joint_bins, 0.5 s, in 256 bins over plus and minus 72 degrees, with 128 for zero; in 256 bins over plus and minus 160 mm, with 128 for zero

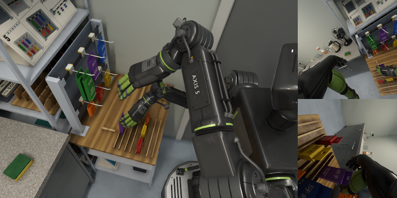R joints 7 17 3 116 44 -71 -84, 502 -227 151, 69 -17 -71, 23 97 0, 62, tips 15 9 125, 21 85 126, 4 85 126, -12 85 122, -27 87 109. L joints 135 4 -84 78 96 -98 74, 423 -67 582, 0 0 -100, -100 0 0, 96, tips 15 12 123, 21 -106 124, 4 -106 125, -13 -107 122, -28 -104 102. Torso joints 461. Base. Camera 418 304 1044, -2 -59 -80, -100 -2 4

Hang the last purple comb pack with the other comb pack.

129 126 128 124 128 129 125 164 128 128 128 128 128 128 128 128 128 128 128 128 128 128 128 128 128 128 128 128 128 128 255 128 128 128 128 128 128 128 128 128 128 128 128 128 128 128 128 128 128 128
